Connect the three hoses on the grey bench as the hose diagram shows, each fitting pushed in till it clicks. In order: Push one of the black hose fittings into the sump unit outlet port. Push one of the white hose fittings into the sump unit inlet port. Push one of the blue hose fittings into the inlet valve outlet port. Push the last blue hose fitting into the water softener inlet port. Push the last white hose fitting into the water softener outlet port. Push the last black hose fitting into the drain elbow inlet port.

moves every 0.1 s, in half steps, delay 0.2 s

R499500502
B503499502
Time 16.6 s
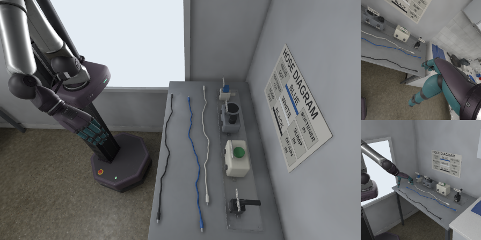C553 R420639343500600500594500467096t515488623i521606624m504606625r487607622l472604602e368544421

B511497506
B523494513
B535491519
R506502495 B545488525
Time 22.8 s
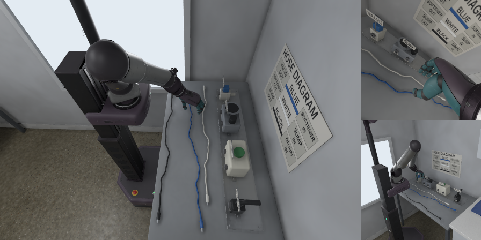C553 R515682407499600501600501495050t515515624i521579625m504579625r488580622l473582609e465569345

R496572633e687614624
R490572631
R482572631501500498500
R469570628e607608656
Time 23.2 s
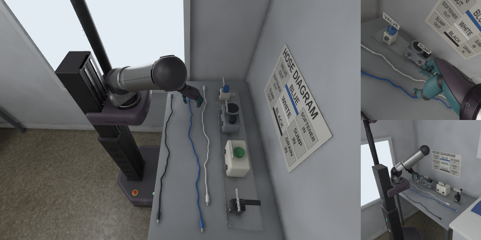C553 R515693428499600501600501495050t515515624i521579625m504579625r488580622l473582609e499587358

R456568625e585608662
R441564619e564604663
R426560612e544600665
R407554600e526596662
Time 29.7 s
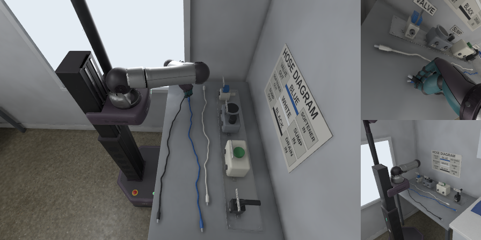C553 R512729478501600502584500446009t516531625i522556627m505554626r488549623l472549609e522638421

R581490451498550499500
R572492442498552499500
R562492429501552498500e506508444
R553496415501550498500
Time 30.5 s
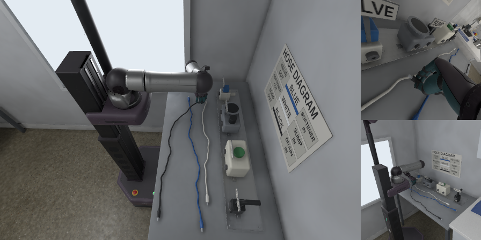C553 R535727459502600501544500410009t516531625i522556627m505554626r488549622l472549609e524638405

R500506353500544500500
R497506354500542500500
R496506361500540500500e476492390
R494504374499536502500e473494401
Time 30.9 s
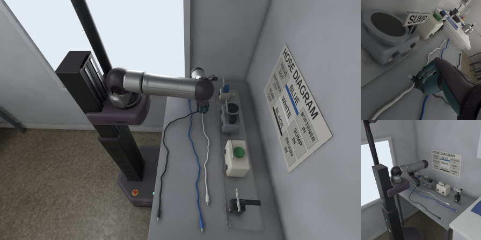C553 R536728437503600501520500402009t516531625i522556627m505554626r488549622l472549609e524634389

R495502402499530502500e476496420
R497500429498522499500e482498448
R496502459
hold
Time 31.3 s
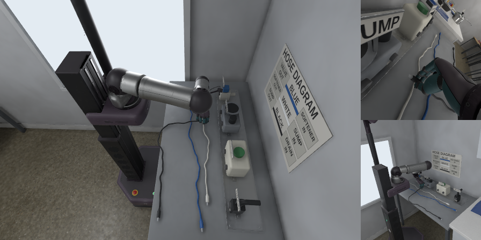C553 R536729418502600500501500400009t516531625i522556627m505554626r488549622l472549609e520633373

R498498493500502500500
hold
hold
R516498499
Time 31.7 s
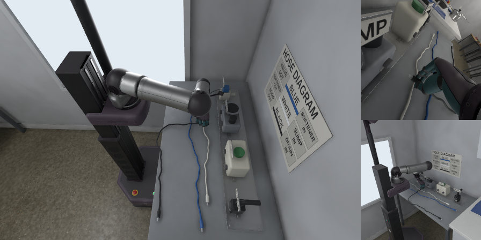C553 R536729415503600500497500400009t516531625i522556627m505554626r488549622l472549609e519633369

R534496499500500503500
R556496500
R568494500
R563496501
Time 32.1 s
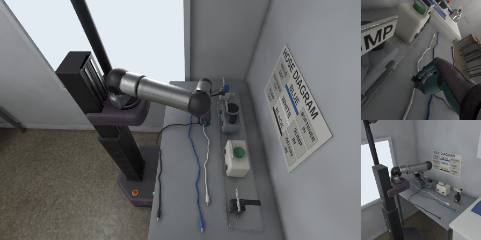C553 R539729415502600500497500400009t516531625i522556627m505554626r488549622l472549609e519633369

R551496499500500500500
R540496498
R534498496
R535498497
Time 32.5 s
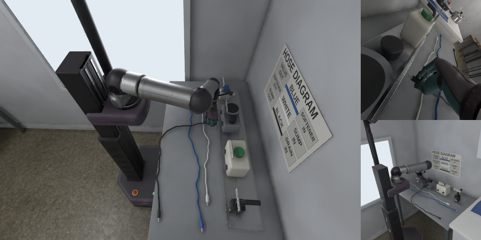C553 R548729415501600500497500400009t516531625i522556627m505554626r488549622l472549609e520632372

R535498497
R540498498e503508510
R538498499e505510514
R534498501e503506510
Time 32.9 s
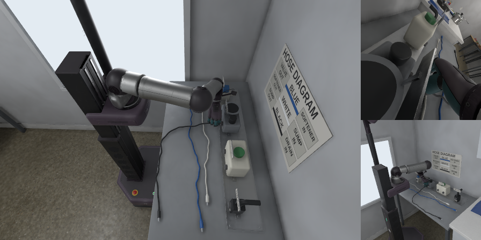C553 R553729415500600500497500400009t516531625i522556627m505554626r488549623l472549609e520632374

Re502506507
R516498499
R506498499
R496498499
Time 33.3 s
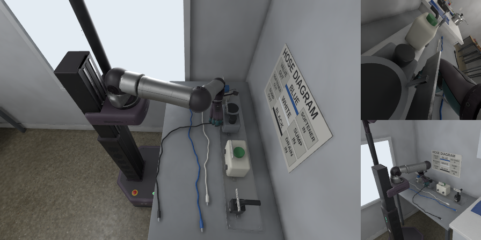C553 R554729415499600500497500400009t515531625i522556627m504555626r488550623l472549609e520633375

R488498499
R488498499
hold
Rt503539482i497475489m500488494r501494497
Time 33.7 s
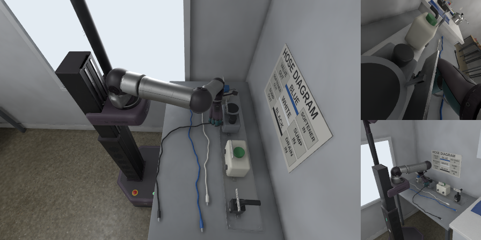C553 R554729415501600500497500400009t516531625i522556627m505554626r488550623l472549609e520633374

hold
Rt504542480i497473488
hold
Rt503541481i498475489
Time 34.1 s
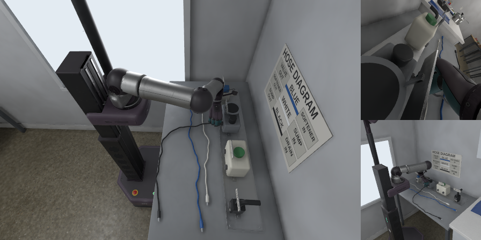C553 R554729415502600500497500400009t516531625i521556627m504554626r488549623l472549609e520633373

Rt501530489i499485494m500497497r499503499l498507501
R494498498t499504498i500506499m500509500r499519500l498517502
Rt499486499i500519499m500522501r499529499l500529500
R496496499t498481499i500522498m500519500r500526500l501521500
R494486498t498480499i499519498m500516499r501513499
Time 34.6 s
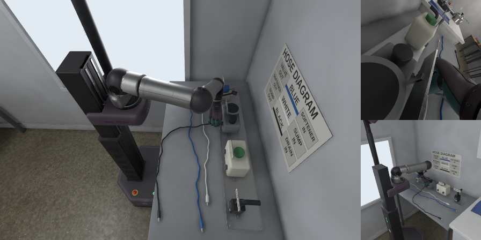C553 R554729415501600500497500400013t516532625i522560627m504559626r487560622l470561611e520633373

R489472501t499491500i499508499m500508499r501505500l502507499
R477450513500494500500t500498500
R466432527500486500500t501502500i500499500r500501500l501504499
R467438553500472500500
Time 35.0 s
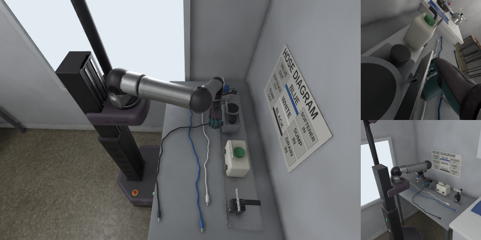C553 R552726415501600500497500400052t514512624i521580625m504579625r487579622l472580610e520632373

R474458573500460500500e510474536
R483480591500452500500e515490552
R488492597500448500500
R491496599500446500500
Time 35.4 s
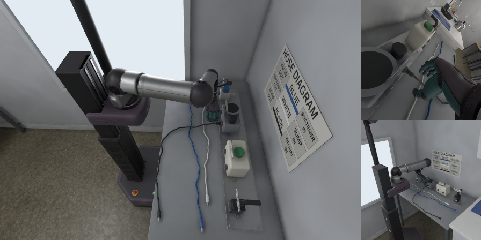C553 R548718423501600500512500401050t515514624i521579625m504580625r487580622l473582609e520625375

R491498599500446500500
R491498599500446500500
R491500599500446500500
R490498598500446500500e508500559
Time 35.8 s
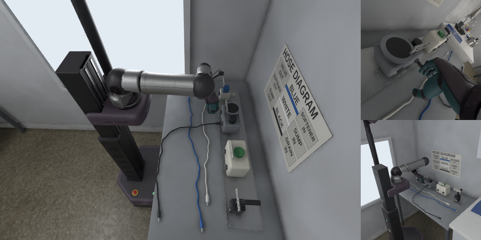C553 R547717439501600500540500408050t515514624i521579625m504580625r487580622l473582609e523625385

R491498599500446500500
R490498598502446501500
R491500599502446501500
R491500599501446498500
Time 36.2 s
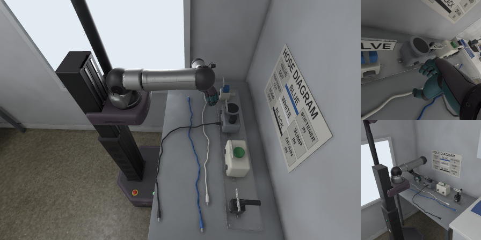C553 R546717454500600500564500424050t515514624i521579625m504580625r487580622l473582609e524624395

R491502599501446498500
R490508601501446498500e498508559
R489514603501446498500e497516556
R488526607500446500500
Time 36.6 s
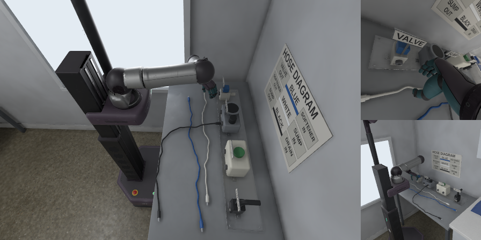C553 R545718470500600500584500445050t515514624i521579625m504580625r487580622l473582609e524624405

R486534610502446501500
R486544610502448501500
R486550603503452500500
R488544584501462498500
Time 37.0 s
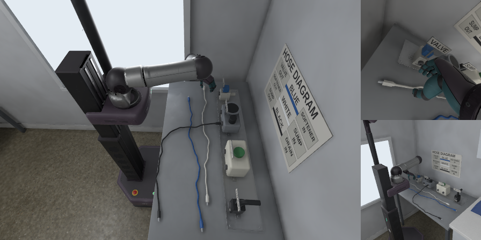C553 R543722487500600500596500472050t515514624i521579625m504580625r487580622l473582609e524626414

R489536560501474498500
R493522532501484498500
R496510515
hold
